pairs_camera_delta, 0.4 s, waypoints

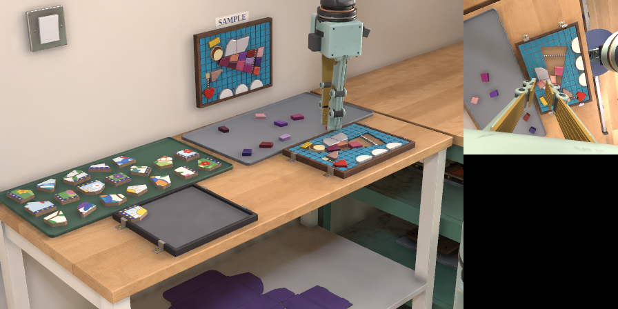R 237 -89 1840, 0 92 40, 27 38 -88, 27. Camera 723, -2 -92 -39

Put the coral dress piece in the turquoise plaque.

position x=+88 y=+9 z=-13 rotation rx=+0.0 ry=+28.6 rz=+11.1 grip=-5
